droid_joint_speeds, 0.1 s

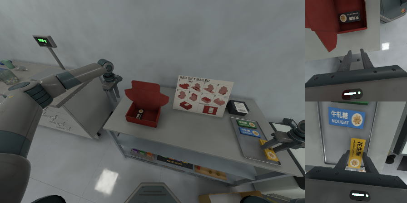R joints 38 90 -71 83 94 -56 8, 380 -742 43, 0 0 -100, -28 -96 0, 52. L joints 81 38 -83 80 82 -89 -63, 703 275 182, 0 0 -100, -97 25 0, 36. Torso joints 790. Base. Head 0 45. Camera 137 -3 718, 70 0 -71, 0 -100 0

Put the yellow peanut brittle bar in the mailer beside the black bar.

[-0.03, 0.01, 0.04, 0.12, -0.10, 0.06, 0.10, 0.62, 0.00, -0.01, 0.00, -0.02, 0.00, 0.00, -0.01, 0.72, -0.001, 0.000, 0.000, 0.00, 0.00, 0.00]
